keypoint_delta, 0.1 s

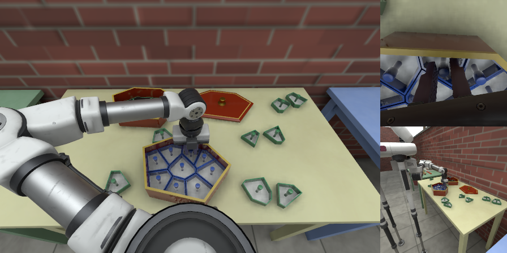R 3 524 328, 0 100 -1, 100 0 6, 19. Base. Head 0 50. Camera 583, 0 76 65, 100 0 0

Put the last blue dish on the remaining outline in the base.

R500498500491500500508500501 B500500500
